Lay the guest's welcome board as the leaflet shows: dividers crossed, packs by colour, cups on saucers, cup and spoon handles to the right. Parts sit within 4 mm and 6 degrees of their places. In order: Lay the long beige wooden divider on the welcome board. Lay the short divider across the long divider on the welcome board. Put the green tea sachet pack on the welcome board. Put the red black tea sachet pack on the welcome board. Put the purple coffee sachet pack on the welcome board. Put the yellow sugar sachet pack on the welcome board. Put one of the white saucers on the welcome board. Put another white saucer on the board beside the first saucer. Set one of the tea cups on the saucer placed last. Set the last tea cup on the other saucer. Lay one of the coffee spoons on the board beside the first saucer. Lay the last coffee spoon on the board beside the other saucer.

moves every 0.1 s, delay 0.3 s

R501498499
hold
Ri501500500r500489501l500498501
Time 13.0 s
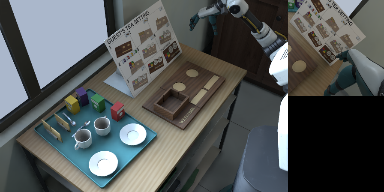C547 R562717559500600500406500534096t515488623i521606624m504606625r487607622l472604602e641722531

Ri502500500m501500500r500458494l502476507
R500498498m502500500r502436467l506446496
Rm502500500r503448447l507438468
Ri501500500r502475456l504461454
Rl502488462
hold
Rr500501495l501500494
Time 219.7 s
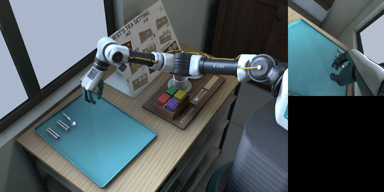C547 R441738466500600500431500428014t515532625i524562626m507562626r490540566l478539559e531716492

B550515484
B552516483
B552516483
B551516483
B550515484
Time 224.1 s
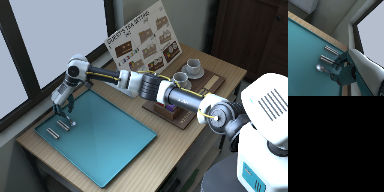C547 R411756463500600500426499433014t515532625i524562626m507562626r490540566l478539559e503712458

hold
Rm500503501
Rm500504501
Rt500506500i500494500m500496501
R502497498
R502496499i500494500m500495500
Rt500507499i500493499m500494499
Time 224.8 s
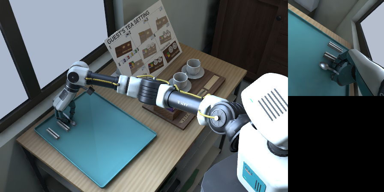C547 R411762463500600500427500432013t515532625i524562626m506559625r490540566l478539559e502715456

Rt500502499m500498499
Rt500506498i499497499m500497499
R503497499t501508497m500497498r500500497l500500497
Rt501510497l501500497
Ri500497499
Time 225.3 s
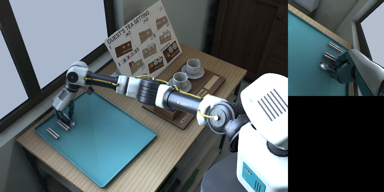C547 R410762463500600500427500432004t515536625i524554626m507555626r490540566l478539559e502714455

Rt501507498m499496498r500500497l501501498
R503491497
R502479493
R500466481r499501498l500501498
R497458465500499500500
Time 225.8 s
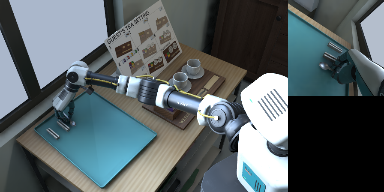C547 R410762463500600500427500432003t515537624i524555626m507555626r491540562l479540556e502714456

R495456450500498500500
R493457442
R492459438500498500500
R491460438
R491460438500498500500
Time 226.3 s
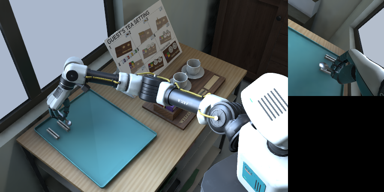C547 R409748452500600500427500431003t515537624i524555626m506555625r490541559l479541554e503713457

R491460438500498500500i498496498m500496499
R491460437
R491461438500498500500
R491460438
R491460438500498500500
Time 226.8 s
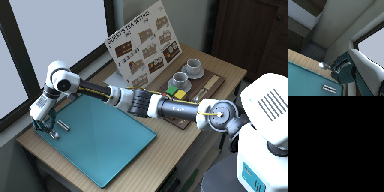C547 R405728419500600500430500429003t515537624i524555626m506555626r490541559l479541554e489716433

R492461438
R492463440500498501500
R493471448
R495484459500498501500
R498495475
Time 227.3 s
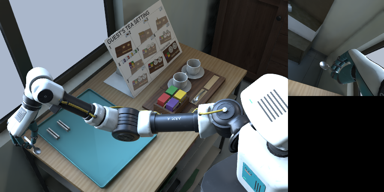C547 R401710389500600500431500427003t515537624i523555625m506555626r490541559l479541554e480705404

R500499489
hold
hold
hold
hold
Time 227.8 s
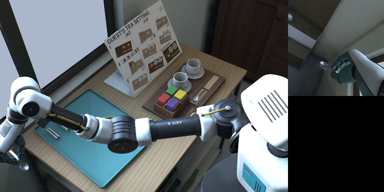C547 R399705375500600500433500426003t515537624i523555625m506555626r490541559l479541554e479700395

hold
R501499500
hold
hold
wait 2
B501501494
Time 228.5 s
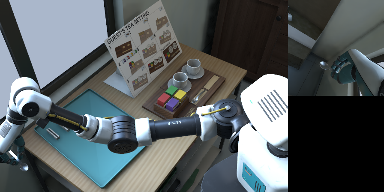C547 R399705375500600500433500426003t515537624i523555625m506555626r490541559l479541554e479700395

B502504483
B503507470
B503510459
B504512448
R502498500 B506515439
B507516432
B508518425
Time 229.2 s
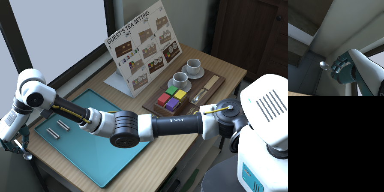C547 R400705391500600500426500433003t515537624i523555625m506555626r490541559l479541554e483700404

B508518421
Rt500507498i500497499 B508519419
B508518420
B508518422
B507517425
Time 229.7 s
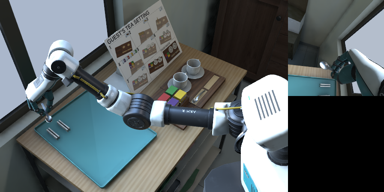C547 R411705428500600500412500452003t515537624i523555625m506555626r490541559l479541554e493700420

B506516432
B506514439
B505512449
B504510459
Rm500495497 B502507471
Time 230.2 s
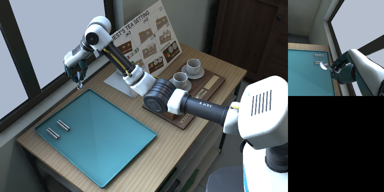C547 R436705470499600500402499480003t515537624i524555625m506555626r490541559l479541554e514700440

B501504483
B500502493
B499502490
Rm499500500 B498505479
Ri500499500 B497509466
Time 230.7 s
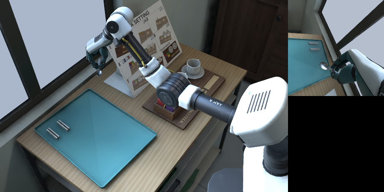C547 R449705483499600500400499491003t515537624i524555625m507554625r490541559l479541554e521700444

Rt500501501i500497501m500499502r500499507l500498506 B496512454
B501498509
Rt500502501
Rt501505499i500497499m500498499r500500501
Rt500506498m500497498r500501498l501500498
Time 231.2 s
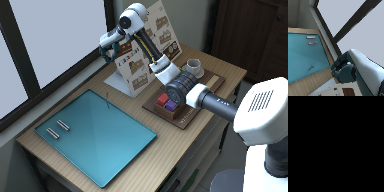C547 R465705494500600500400500502000t515541624i524552626m506552625r490540563l479540556e530700447

Rt500505499r500500497
Rt500505498
Ri499497499r500500498l500501498
Ri499498499
Ri499497499
